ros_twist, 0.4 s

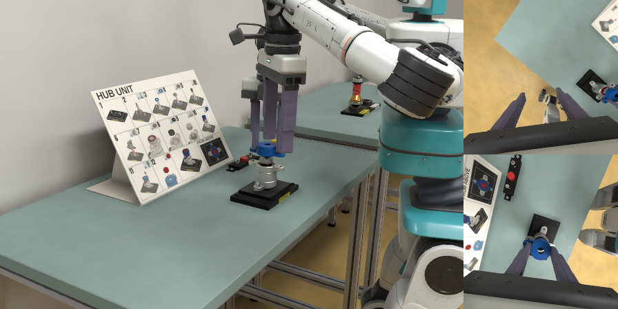R 408 80 136, 0 0 -100, -99 13 0, 51. L 337 369 238, 0 0 -100, 50 -86 0, 80. Base. Camera 182 1353 531, 23 -92 -31, -97 -25 2

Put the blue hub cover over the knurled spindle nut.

right_twist: {linear: {x: 0.002, y: -0.002, z: -0.055}, angular: {x: 0.00, y: 0.00, z: -0.02}}
right_gripper: {position: 0.041}
left_twist: {linear: {x: 0.000, y: 0.000, z: 0.000}, angular: {x: 0.00, y: 0.00, z: 0.00}}
left_gripper: {position: 0.080}
cmd_vel: {linear: {x: 0.000, y: 0.000}, angular: {z: 0.000}}
